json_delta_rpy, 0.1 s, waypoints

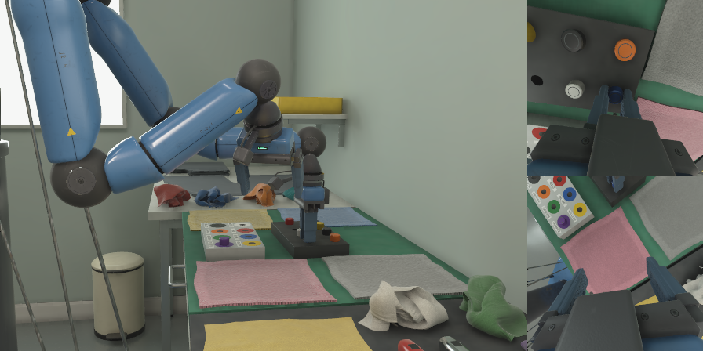R 444 -99 1004, 20 42 -88, 90 -43 0, 94. L 578 115 847, 0 0 -100, 1 -100 0, 23. Base. Camera 246 -1070 1181, 18 97 -15, 98 -18 1

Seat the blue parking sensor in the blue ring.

{"right": {"position": {"x": 0.0, "y": -0.1, "z": 0.0}, "rotation": {"roll": -0.1, "pitch": 0.1, "yaw": -0.6}}, "left": {"position": {"x": 0.0, "y": 0.0, "z": 15.0}, "rotation": {"roll": -0.2, "pitch": -0.4, "yaw": -0.1}, "grip": 0.00}, "base": {"forward": 0.0, "left": 0.3, "turn_left": 0.0}}
